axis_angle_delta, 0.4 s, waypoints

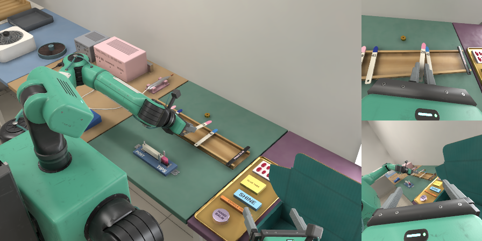R 342 -440 241, 60 79 -14, 76 -61 -22, 110. L 594 55 72, 72 -17 -67, -22 -98 1, 13. Base. Camera -228 -728 1030, 54 55 -63, 69 -72 -3

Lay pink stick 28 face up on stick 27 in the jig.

right position: 0.0 0.0 0.0; rotation: -0.88 -0.41 -0.24 0.1
left position: -3.6 1.2 2.1; rotation: -0.02 -0.01 -1.00 28.3; gripper: 0.9
base: 0.0 0.0 0.0
